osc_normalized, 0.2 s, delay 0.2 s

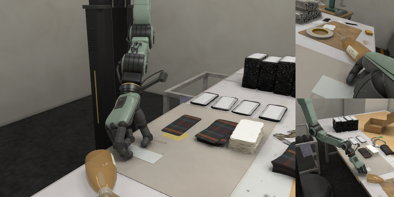R 433 -516 -1, 38 -1 -93, 0 -100 1, 29, tips 22 23 129, 22 90 131, 8 53 82, -14 49 74. Camera 825 -1025 380, -54 77 -33, 82 58 0

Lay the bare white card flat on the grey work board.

[0.004, 0.003, 0.068, -0.009, 0.002, 0.014, 0.47, 0.000, 0.000, 0.000, 0.000, 0.000, 0.000, 0.000, 0.000, 0.000, 0.000, 0.000, 0.000]
